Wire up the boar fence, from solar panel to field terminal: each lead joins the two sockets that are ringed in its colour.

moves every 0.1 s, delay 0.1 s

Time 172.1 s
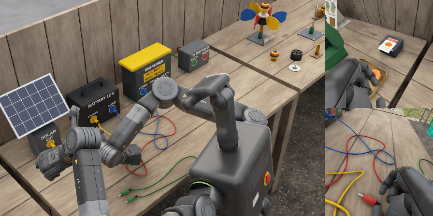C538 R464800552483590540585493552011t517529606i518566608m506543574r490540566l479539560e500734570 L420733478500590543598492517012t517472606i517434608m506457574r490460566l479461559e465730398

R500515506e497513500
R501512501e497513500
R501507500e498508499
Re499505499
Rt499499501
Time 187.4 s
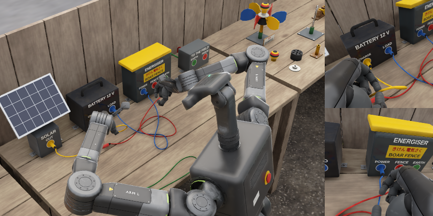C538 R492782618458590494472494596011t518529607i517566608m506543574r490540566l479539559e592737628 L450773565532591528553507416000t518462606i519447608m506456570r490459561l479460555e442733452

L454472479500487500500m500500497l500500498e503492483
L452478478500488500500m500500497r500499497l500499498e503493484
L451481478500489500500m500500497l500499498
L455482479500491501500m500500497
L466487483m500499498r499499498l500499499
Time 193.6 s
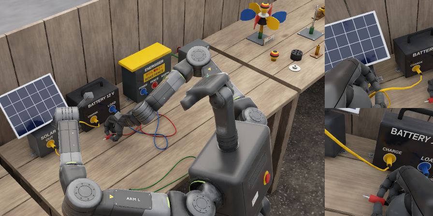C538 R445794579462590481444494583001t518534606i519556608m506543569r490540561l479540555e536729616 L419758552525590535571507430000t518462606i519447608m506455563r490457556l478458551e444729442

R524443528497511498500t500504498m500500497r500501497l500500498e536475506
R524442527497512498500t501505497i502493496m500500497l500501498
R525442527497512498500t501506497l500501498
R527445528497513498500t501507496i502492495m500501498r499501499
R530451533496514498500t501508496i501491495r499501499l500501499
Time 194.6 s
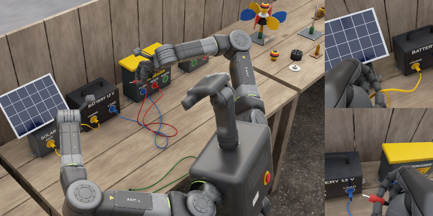C538 R475753612459590487483507598001t518534606i520556608m507545563r490542556l478542551e572717622 L420762552525590535572507431000t518462606i519447608m506455563r490457556l478458551e443731441

R544515545496516499500i500496498 L513536493
R544515545496516499500i500495497 L514536493e499511491
R545515545496517500500 L514536493e499511493
R545515544496517500500 L514535493e499511493
R544515544496517500500 L514536493e499512493
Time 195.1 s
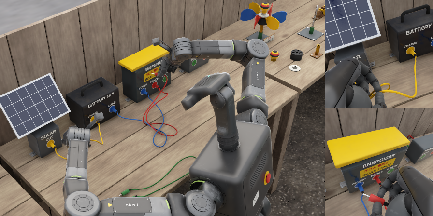C538 R497760634457590491510515598002t519534606i519556608m507545563r490543556l478542551e591730626 L426779549525590535572507431000t518462606i519447608m506455563r490457556l478458551e443737436

R544515545496516501500 L513537492
R544515545496516501500 L513535493
R545516545496516501500 L513535493
R544515545496516501500 L512531494
R544515545496515502500 L509524495
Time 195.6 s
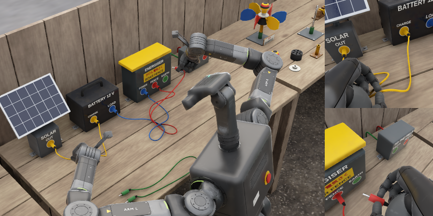C538 R518768657453588496536523591002t519534606i519556608m507545563r490543556l478542551e606744625 L433797546525590535571507430000t518462606i519447608m506455563r490457556l478458551e442744434

R545515545497514502500 L506516496
R546515545497514502500 L503508497
R545514545498513501500t500504498
R544515546498513501500
R544516546498512502500t500505498 L500499499
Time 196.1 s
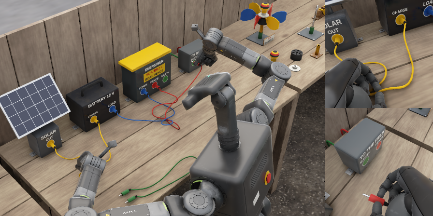C538 R540776679450587502555530578002t519534606i519556608m507545563r490543556l478542551e615754622 L436805545525590535572507430000t518462606i519447608m506455563r490457556l478458551e442748433

R542519547498511502500t500506497i501493496
R538523548499509502500t500507497
R529526546500507501500t500508496i501492495
R519528541t501509496i502491495
R510524531t501509495i502490495
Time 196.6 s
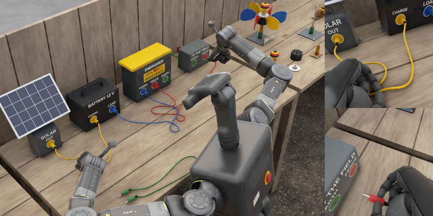C538 R559787703448585507566534566002t518534606i518556608m507545563r490543556l478542551e616755622 L436805545525590535572507430000t518462606i519447608m506455563r490457556l478458551e442748433

R504516520t501510495i502489495
R501508510
Rt501509496i502491495
R500499499500501500500t500506497i501494497
Rt500505498i501495498
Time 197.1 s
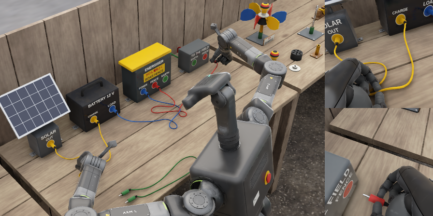C538 R562795713449585508567534566001t519534606i519556609m507545563r490543556l478542551e612753624 L435805545525590535572507430000t518462606i519447608m506455563r490457556l478458551e442748433

Ri500495497
hold
R500498499
hold
hold
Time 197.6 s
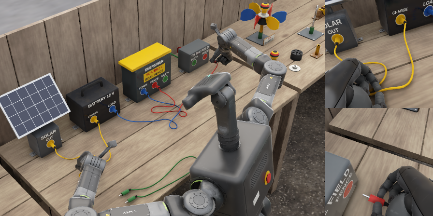C538 R562795713449585509568534565002t518534606i518556609m507545563r490543556l478542551e611753624 L435805545525590535572507430000t518462606i519447608m506455563r490457556l478458551e442748433

hold
R494498505501499501500
R489498511
R487498511
R491499508500499500500
R495498504
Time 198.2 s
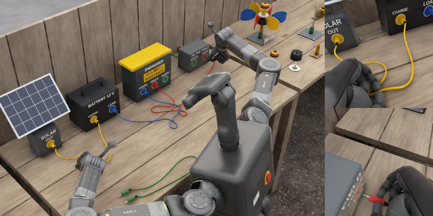C538 R558795716448585509567534566002t518534606i518556609m507545563r490543556l478542551e607750626 L435805545525590535572507430000t518462606i519447608m506455563r490457556l478458551e442748433

R497498503
R496498503
R495498504
hold
Ri501494497
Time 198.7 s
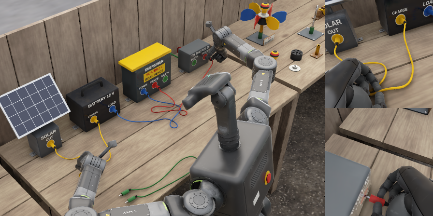C538 R557795719448585508566534567002t518534606i518556609m507545563r490543556l478542551e602749627 L436805545525590535571507430000t518462606i519447608m506455563r490457556l478458551e442748433

Rt502506497i501493496
Rt502508496i502492495
Ri502491495
R498497500500501500500t503515492i503485491m500500501r500500501l500500501
R496497501500503499500t504523485i505478484
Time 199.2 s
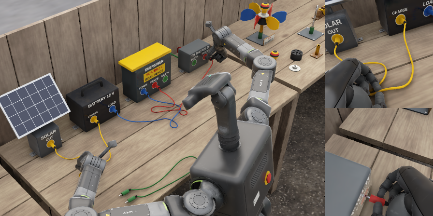C538 R557795719448585508566534567001t518534606i519556608m507545563r490543556l478542551e602749627 L436805545525590535571507430000t518462606i519447608m506455563r490457556l478458551e442748433

R494496501499505499500t505526482i506476481
R493496501499505498500t505527482
R493497502498505499500i506476481r500501499l500500499
R493497503499503499500m500500499
R493497503500502500500t506526481
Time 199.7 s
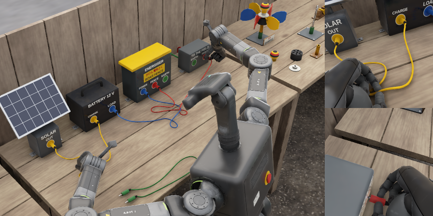C538 R555795720451586510572534560000t516535606i518556609m507545563r490543556l478542551e598747628 L436805545525590535571507430000t518462606i519447608m506455563r490457556l478458551e442748433

R492497504500502500500
R491497504500502500500
R490497505500502500500t505525482i506475479
R491498505500500500500
R493497504501497501500
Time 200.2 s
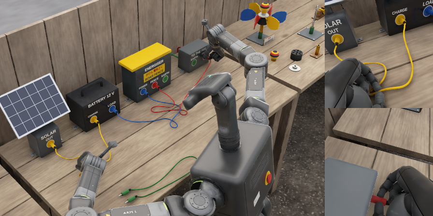C538 R554795721452587511574534558000t515535606i518556609m507545563r490543556l478542551e594746629 L436804545525590535571507430000t518462606i519447608m506455563r490457556l478458551e442748433

R495497503502495501500
R497498501502495501500
R499498499
R501498497501498501500
R501498497500498501500
